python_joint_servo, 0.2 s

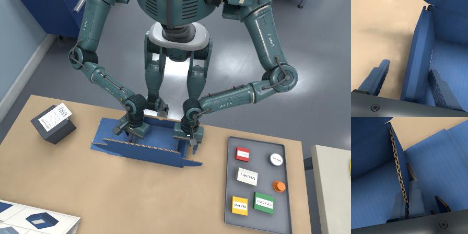R joints 45 22 -70 92 23 -86 77, 509 -97 19, 44 -13 -89, -26 -97 1, 2. L joints 59 35 -88 100 36 -71 75, 499 129 27, 45 0 -89, 1 -100 0, 64. Torso joints 417. Base. Camera 688 119 757, -41 -7 -91, -18 98 1
right.servo_j([0.794, 0.383, -1.219, 1.603, 0.399, -1.498, 1.352])
right.gripper.move(0.002)
left.servo_j([1.031, 0.617, -1.533, 1.754, 0.627, -1.232, 1.302])
left.gripper.move(0.064)
torso.move(0.417)
base.move(0.000, 0.000, 0.000)

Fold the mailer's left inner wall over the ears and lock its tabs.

right.servo_j([0.778, 0.387, -1.229, 1.591, 0.378, -1.464, 1.365])
right.gripper.move(0.000)
left.servo_j([1.031, 0.616, -1.532, 1.749, 0.628, -1.230, 1.298])
left.gripper.move(0.024)
